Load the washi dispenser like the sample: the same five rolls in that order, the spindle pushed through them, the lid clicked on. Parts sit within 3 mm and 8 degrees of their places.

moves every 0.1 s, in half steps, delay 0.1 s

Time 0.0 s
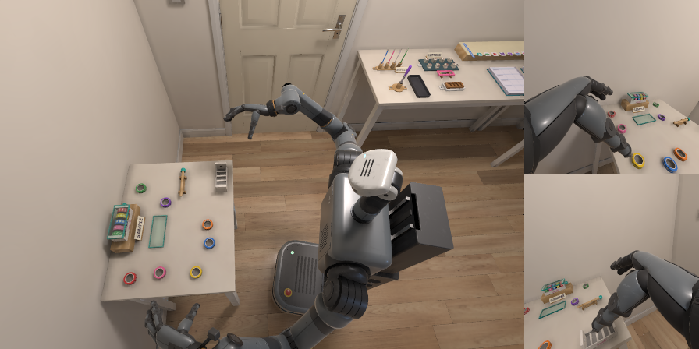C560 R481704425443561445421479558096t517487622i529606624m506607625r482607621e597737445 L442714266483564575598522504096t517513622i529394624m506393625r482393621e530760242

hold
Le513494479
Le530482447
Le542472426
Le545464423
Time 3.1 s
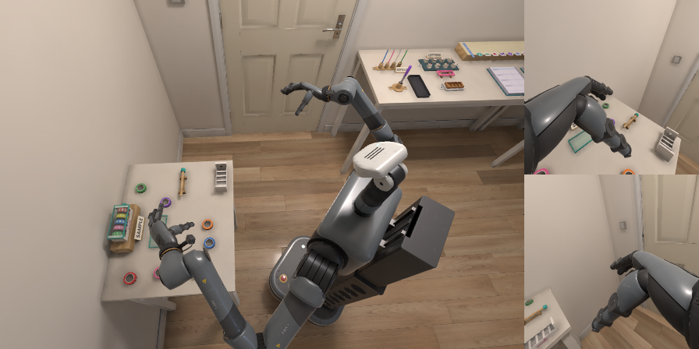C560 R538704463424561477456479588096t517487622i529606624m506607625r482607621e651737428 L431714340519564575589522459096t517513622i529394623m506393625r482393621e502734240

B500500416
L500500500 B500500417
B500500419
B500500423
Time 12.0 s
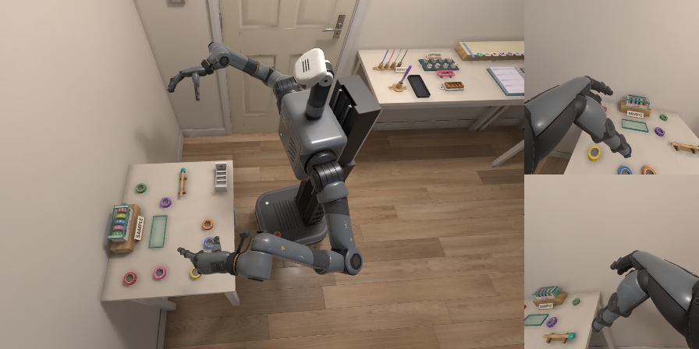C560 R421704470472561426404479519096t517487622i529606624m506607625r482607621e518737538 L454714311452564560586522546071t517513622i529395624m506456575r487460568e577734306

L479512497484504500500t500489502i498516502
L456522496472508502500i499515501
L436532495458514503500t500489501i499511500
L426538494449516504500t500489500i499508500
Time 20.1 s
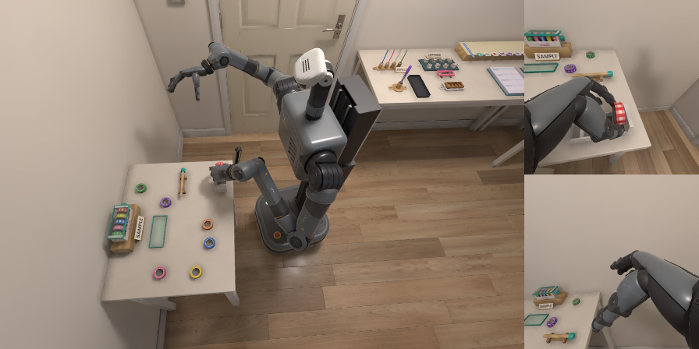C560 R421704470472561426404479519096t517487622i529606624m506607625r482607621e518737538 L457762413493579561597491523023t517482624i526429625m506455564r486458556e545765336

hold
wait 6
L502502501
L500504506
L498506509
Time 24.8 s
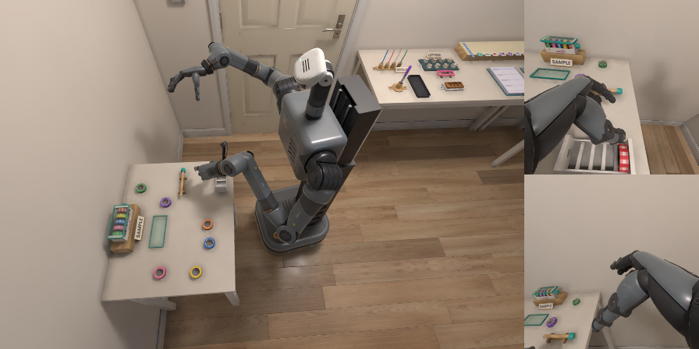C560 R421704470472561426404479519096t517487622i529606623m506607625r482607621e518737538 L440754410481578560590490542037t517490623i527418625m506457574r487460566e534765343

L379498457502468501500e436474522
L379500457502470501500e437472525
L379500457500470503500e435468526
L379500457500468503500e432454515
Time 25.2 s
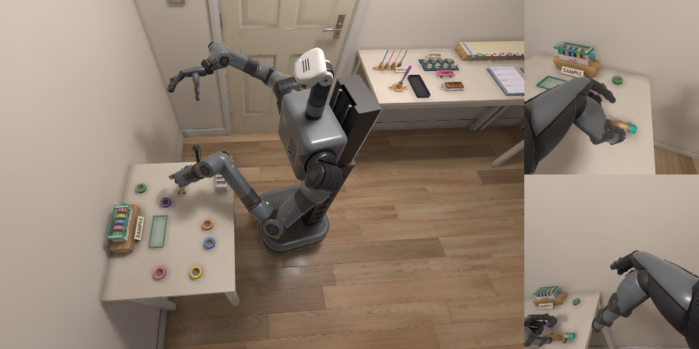C560 R421704470472561426404479519096t517487622i529606623m506607625r482607621e518737538 L414753400467577555579490561037t517490623i527417625m506457574r487460566e520759347

L379500457500466503500e427440506
L379500457500468503500e427430509
L389514460500468503500e434432512
L405536466500468503500e446436514
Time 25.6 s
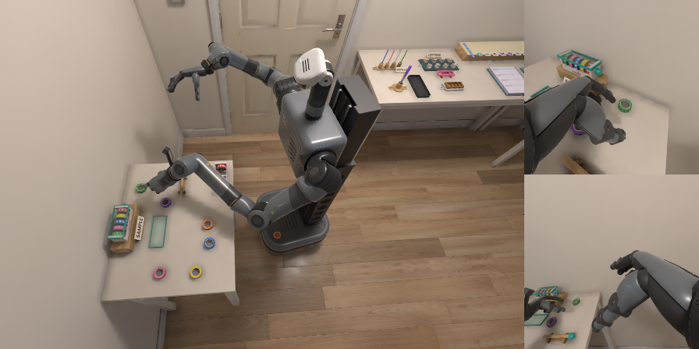C560 R421704470472561426404479519096t517487622i529606624m506607625r482607621e518737538 L388753392455576547563490577037t517490623i527417625m506457574r487460566e504747350

L434550473500472503500e461450512
L467546483500482503500e482474506
L489536491500490503500
hold
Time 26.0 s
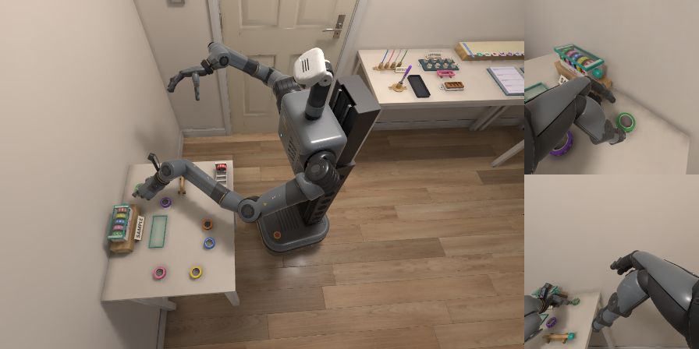C560 R421704470472561426404479519096t517487622i529606624m506607625r482607621e518737538 L375763387447576539549490587037t517490623i527417625m506457574r487460566e495737353

hold
hold
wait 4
L495510506
L487520512
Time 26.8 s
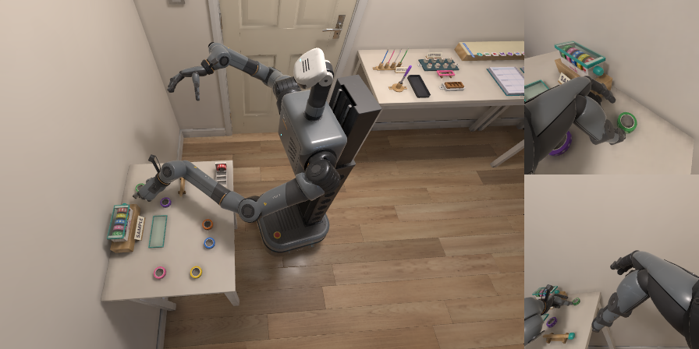C560 R421704470472561426404479519096t517487622i529606624m506607625r482607621e518737538 L375764387447575538549490587037t517490623i527417625m506457574r487460566e495737354

L480526517
L477530517t500497500i500503500
L480530517t500492500i499508500
L485520511t500488500i499512500
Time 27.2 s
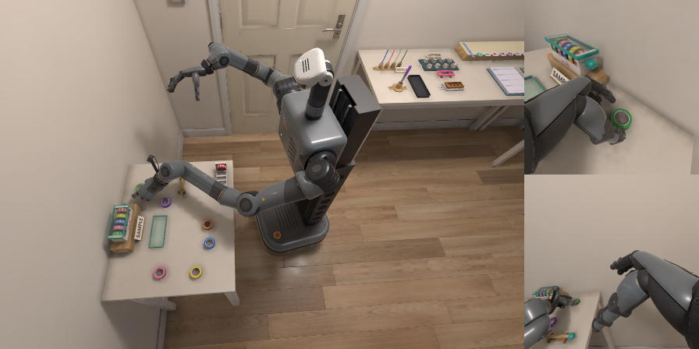C560 R421704470472561426404479519096t517487622i529606623m506607625r482607621e518737538 L371769390447575538549490587036t517490623i527418625m506457574r487460566e493735359

L493510505t500490500i499507500
Lt500498500i500505500
Li499505499
Lt501494499i499511498m500500498r500500498
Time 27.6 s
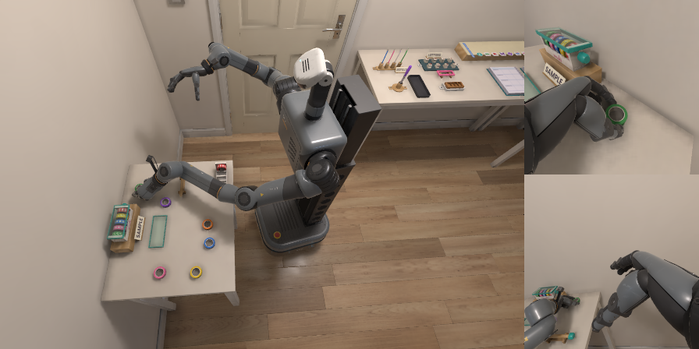C560 R421704470472561426404479519096t517487622i529606623m506607625r482607621e518737538 L369772392447575538549490587024t517482624i526426625m506457574r487460566e492734363

Lt501486497i499515496m500500497r500500497
Lt501485497
Lt502483497i499516496m500500497r500500497
Lm500500497r500500497
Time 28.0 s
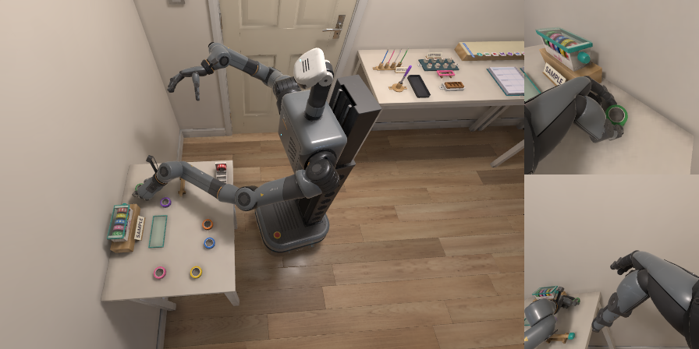C560 R421704470472561426404479519096t517487622i529606624m506607625r482607621e518737538 L369772392447575538549490587023t516482623i526429625m506457572r487460564e492734363

Lm500500497
Lm500500497r500500497
hold
Lm500500497r500499497
L500498500
L500480500494502498500
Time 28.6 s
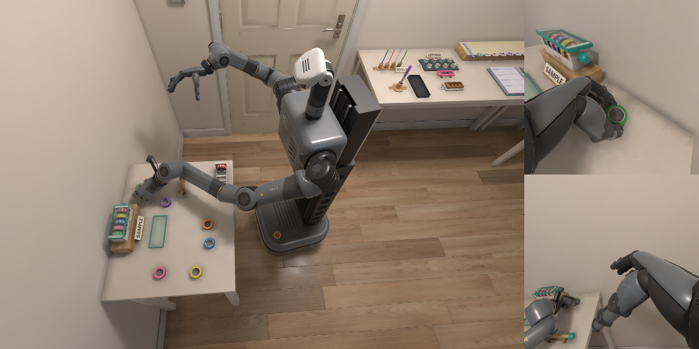C560 R421704470472561426404479519096t517487622i529606624m506607625r482607621e518737538 L370772392447575538549490587023t516482623i526429625m506457567r487460559e492734363

L502456501488506492500m500499498r500499499
L513428503476510488500
L533416505466516481500e487468475
L566432509459520478500e497482461
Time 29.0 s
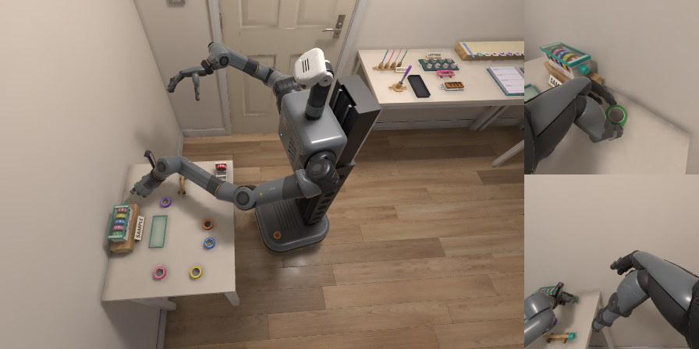C560 R421704470472561426404479519096t517487622i529606623m506607625r482607621e518737538 L372761392454583531553498585023t516482623i526429625m506456564r487458557e490729360

L595460513454522474500e508502457
L613482512452522472500e512512458
L617488514452522472500e513508464
L619490515450522473500e511504472
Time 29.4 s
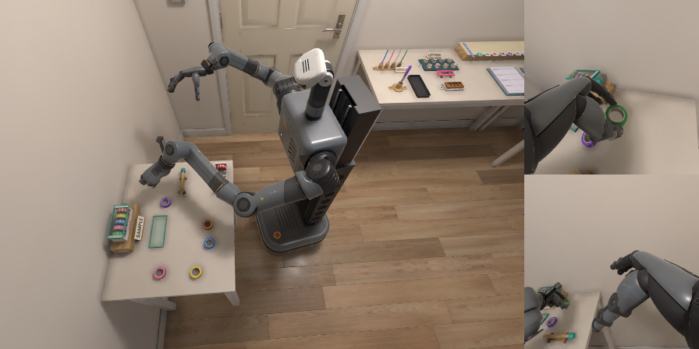C560 R421704470472561426404479519096t517487622i529606624m506607625r482607621e518737538 L393754394473596506567514573023t516482623i526429625m506456564r487458557e492730351

L619490515450522473500e505500478
L619492515451522471500e503498484
L615490519452522472500e488454474
L595492515461518477500e469382463
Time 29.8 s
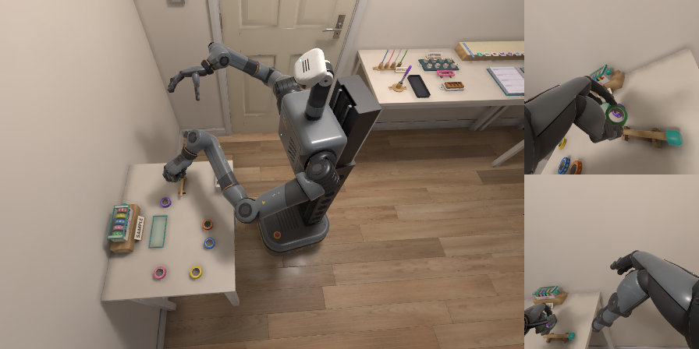C560 R421704470472561426404480519096t517487622i529606624m506607625r482607621e518737538 L415752395488597478579523557023t516482623i526429625m506456564r487458557e493731348

L574496506469512481500e467356471
L564496499473510482500e474368496
L567496505473512482500e481382513
L587494512466514479500e486370538
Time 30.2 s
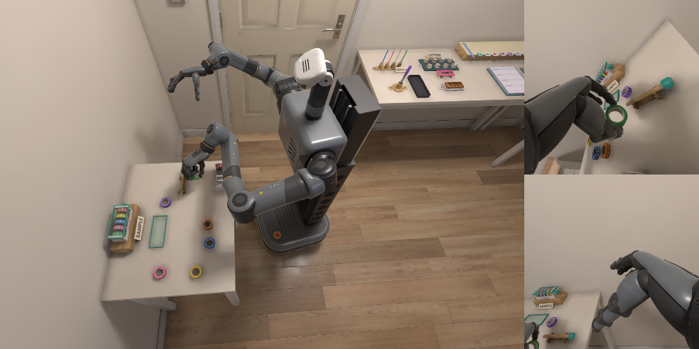C560 R421704470472561426404479519096t517487622i529606624m506607625r482607621e518737538 L433751397496589455588524541023t516482623i526429625m506456564r487458557e488705343

L605498513458518475500e491370563
L599518511458518475500e494406574
L576540507464514480500t504483497m500499499r500499499e494452574
L540550503479508487500e495480561
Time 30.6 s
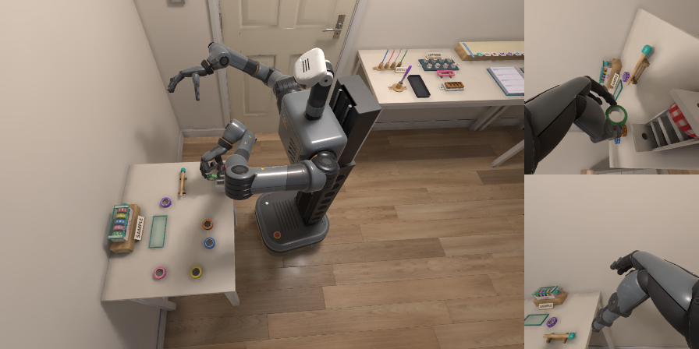C560 R421704470472561426404479519096t517487622i529606623m506607625r482607621e518737538 L453751399501573432596519522023t516482623i526429625m506456564r487458557e485681354

L514546499491504492500e497492547
L501528498e499496523
hold
L500500500500500500500
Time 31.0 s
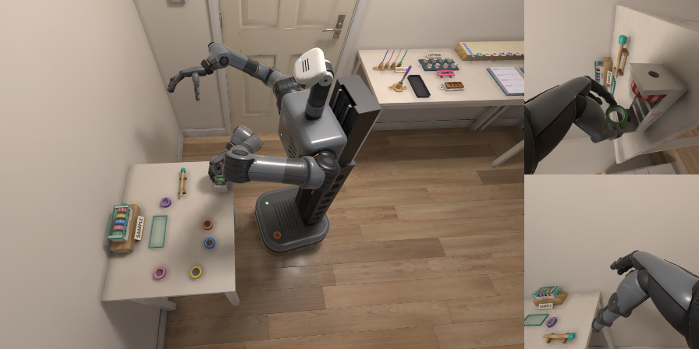C560 R421704470472561426404479519096t517487622i529606624m506607625r482607621e518737538 L458760399503566425597515517024t516482623i526429625m506455563r486457556e485678364

hold
hold
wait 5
L503504497
L504506493e502492507
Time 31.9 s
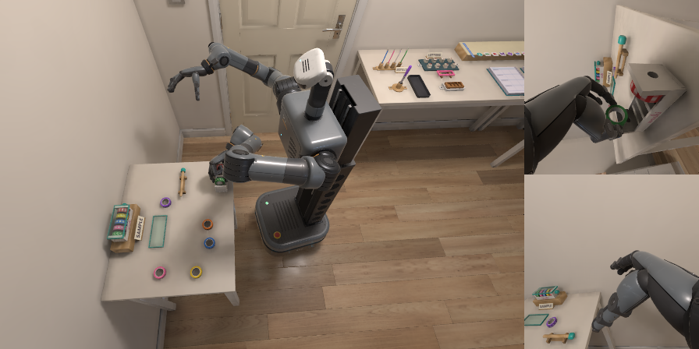C560 R421704470472561426404479519096t517487622i529606624m506607625r482607621e518737538 L458760399503566425597515517024t516482623i526429625m506455563r486457556e485679364

L502508491498498499500e502488510
L502508494e502488513
L502510494e502490513
L503510497e502490513
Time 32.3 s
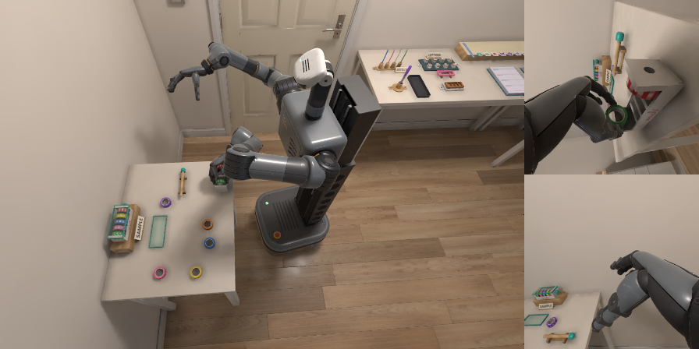C560 R421704470472561426404479519096t517487622i529606623m506607625r482607621e518737538 L459761397504565424597515517024t516482623i526429625m506455563r486457556e485677366

L500510500e501494511
L500510500e501496514
L500510500e501496514
L500512500e501498514
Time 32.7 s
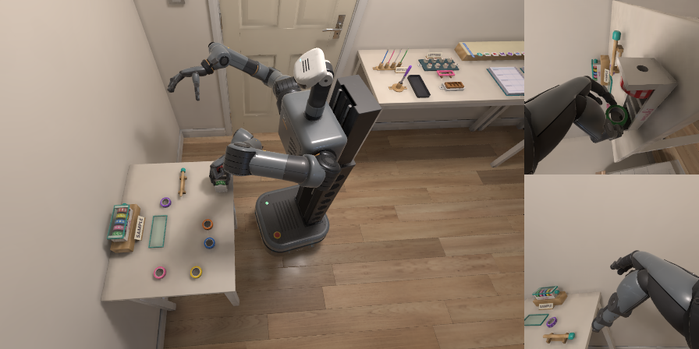C560 R421704470472561426404479519096t517487622i529606623m506607625r482607621e518737538 L459764397504565424597515517024t516482623i526429625m506455563r486457556e485675369

L500512500e499500510
L501510498
L500510500
hold
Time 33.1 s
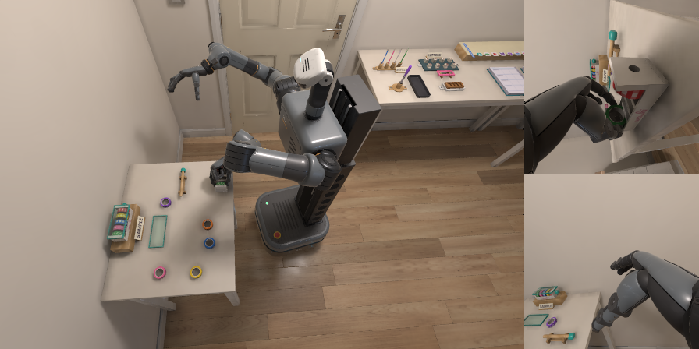C560 R421704470472561426404479519096t517487622i529606624m506607625r482607621e518737538 L459766397504565424597515517024t516482623i526429625m506455563r486457556e485676371

L500502500
hold
hold
Lt502492499i499508499
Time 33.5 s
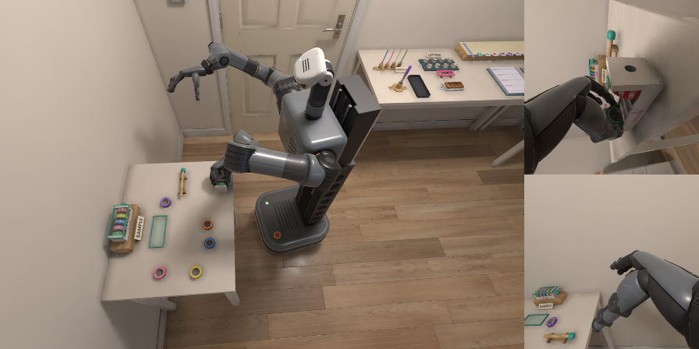C560 R421704470472561426404479519096t517487622i529606623m506607625r482607621e518737538 L459767397504565424597515517024t516482623i526429625m506455563r486457556e485676371

Lt499500500i500501500
Lt500501500i500499500
Lt500502500i500499500
Lt500502500i500498500
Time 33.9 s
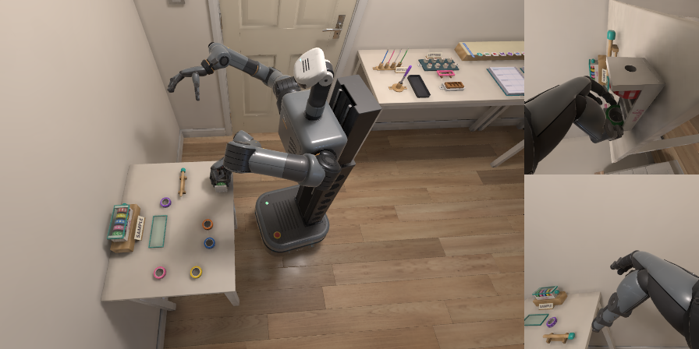C560 R421704470472561426404479519096t517487622i529606624m506607625r482607621e518737538 L459767397504565424597515517026t516483623i526427625m506455563r486457556e485676371

Li500498500
Lt500502500
Lt501500500i500498500m500501504r500501503
Lt501503500i501495500m500502507r500501505
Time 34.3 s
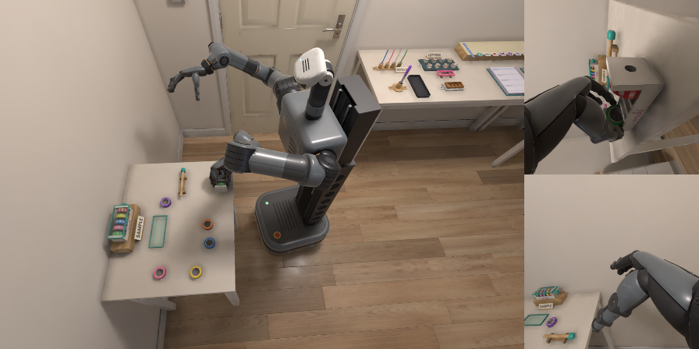C560 R421704470472561426404479519096t517487622i529606623m506607625r482607621e518737538 L459767397504565424597515517029t516486623i526425625m506455563r486457556e485676371

L500498500t501505500i501493500m500502507r500501505
L500484500503500503500m500500507r500501505e506484500
L501466498508496507500m500500505r500501505e512462495
L494446482516490511500t500501500r500501505
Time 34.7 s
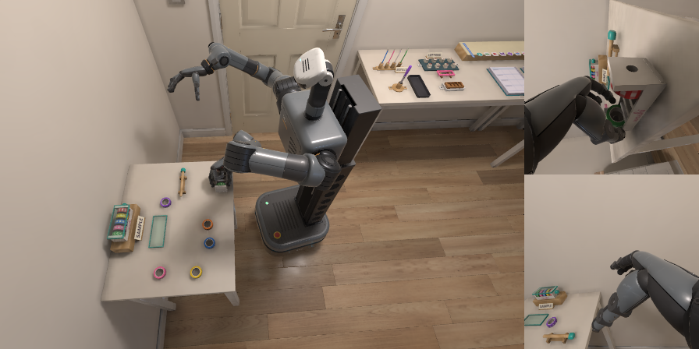C560 R421704470472561426404479519096t517487622i529606624m506607625r482607621e518737538 L459766397503566425597515517035t517489623i527419625m506457571r487458562e485674371

L482432456527482518500m500500502
L468442420536478526500
L456468389541476529500
L449490372542474528500
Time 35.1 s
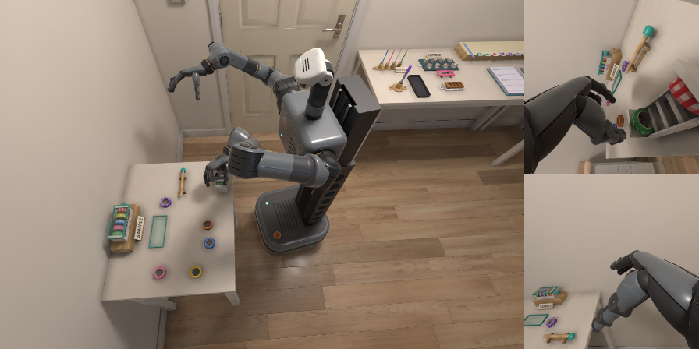C560 R421704471472561425404479519096t517487622i529606623m506607625r482607621e518737538 L455754388501579439592523532037t517490623i527418625m506456575r487459567e491664356

L447496368542474528500e568496371
L447498365541474529500e579504380
L448498366541474529500e584516393
L447498365541474529500e589528399
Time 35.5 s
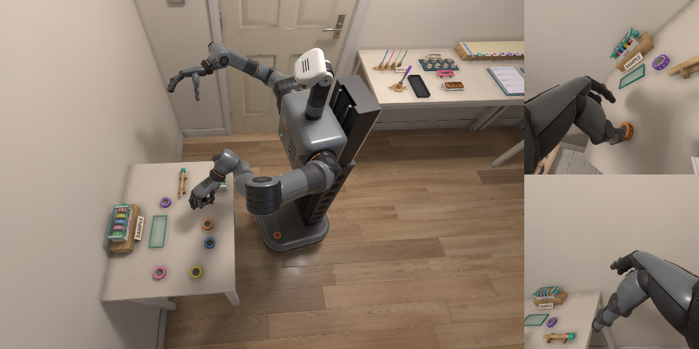C560 R421704470472561426404479519096t517487622i529606624m506607625r482607621e518737538 L443753362493594466578527556037t517490623i527418625m506456575r487459567e505662328

L447498368541476529500e584538414
L447500365541474529500e578540430
L448500366541474529500e567534449
L449500369542474531500e554530465
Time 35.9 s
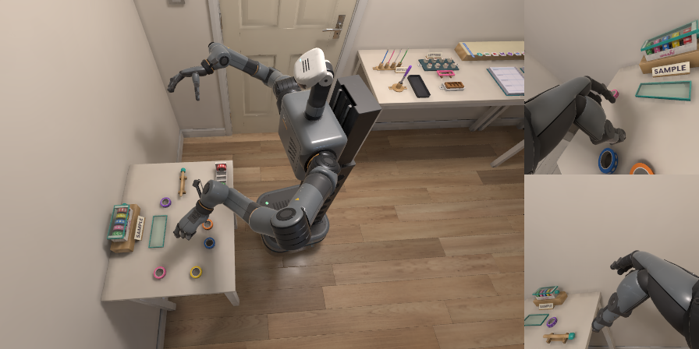C560 R421704470472561426404479519096t517487622i529606623m506607625r482607621e518737538 L431753334476597493560520578037t517490623i527418625m506456575r487459567e523669309

L447502371542474531500e539530473
L452516380541474529500
L460536400541476529500e511552481
L472550428535478527500e503560484
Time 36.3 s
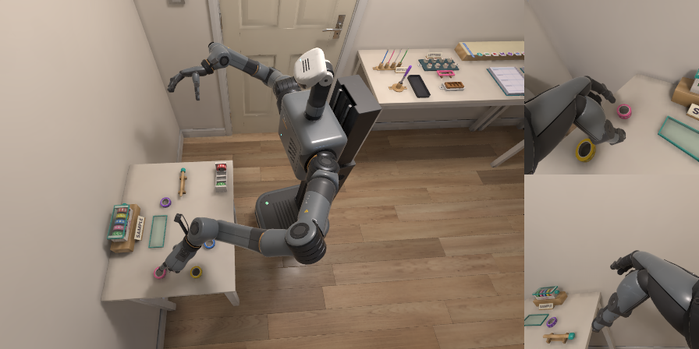C560 R421704470472561426404479519096t517487622i529606623m506607625r482607621e518737538 L419755305453586518539502592037t517490623i527418625m506456575r487459567e532679302

L486552464526484519500e499554489
L495538490514490512500e498538493
L497518500506496505500e497520497
hold
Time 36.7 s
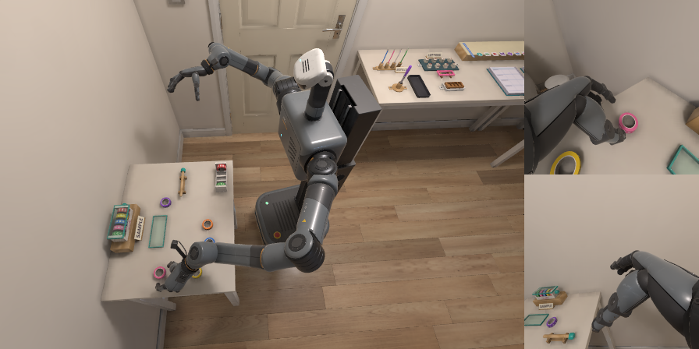C560 R421704470472561426404479519096t517487622i529606623m506607625r482607621e518737538 L416763297441577526530491595037t517490623i527418625m506456575r487459567e533687300

hold
hold
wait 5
L499498502
hold
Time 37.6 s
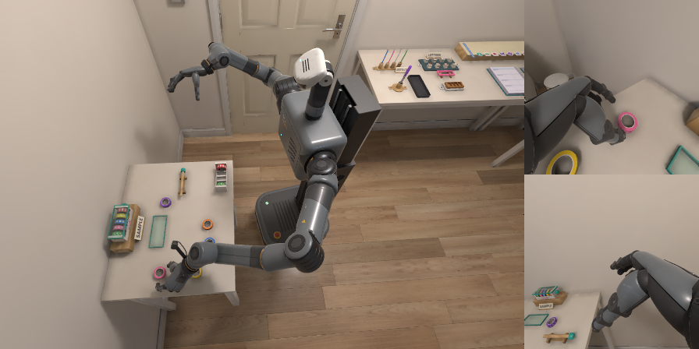C560 R421704470472561426404479519096t517487622i529606624m506607625r482607621e518737538 L415764298441576526530490595037t517490623i527418625m506456575r487459567e532687300

hold
hold
L492510503
L482520508
